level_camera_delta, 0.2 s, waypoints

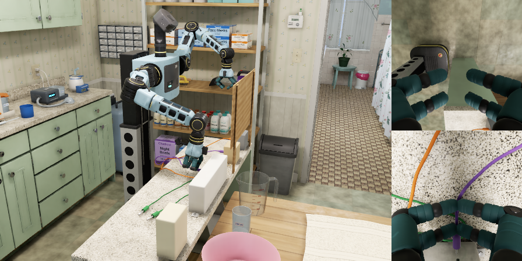R -12 672 1411, -13 99 5, 34 0 94, 0, tips 19 -5 109, 19 7 109, -19 6 108, -19 -6 108. L 189 507 2218, 0 100 0, 94 0 -34, 22, tips 19 19 109, 19 -19 109, -19 -19 109, -19 19 109. Base. Camera 1563, 0 33 94, 100 -1 0

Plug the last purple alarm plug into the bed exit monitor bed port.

R510498498502499506500t500507494i500489491m500491493r500509493 L500500500500500500499t500500500i500500501m500500501r500501501 B500500500
